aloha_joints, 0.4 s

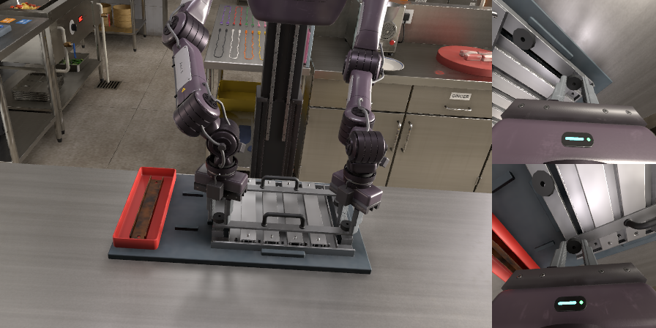R joints 50 13 -44 39 -71 -48 -71, 579 -166 69, 0 0 -100, 31 95 0, 29. L joints 27 -7 -9 58 17 -85 122, 577 135 68, 0 0 -100, 79 61 0, 29. Torso joints 906. Base. Camera 1433 -131 739, -85 2 -52, -2 100 7
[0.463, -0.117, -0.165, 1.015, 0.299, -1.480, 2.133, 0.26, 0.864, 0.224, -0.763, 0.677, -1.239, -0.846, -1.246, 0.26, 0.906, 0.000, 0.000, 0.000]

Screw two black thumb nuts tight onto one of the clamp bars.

[0.457, -0.057, -0.149, 1.035, -0.154, -1.484, 1.575, 0.00, 0.759, 0.174, -0.480, 0.714, -1.171, -1.088, -0.481, 0.00, 0.906, 0.000, 0.000, 0.000]
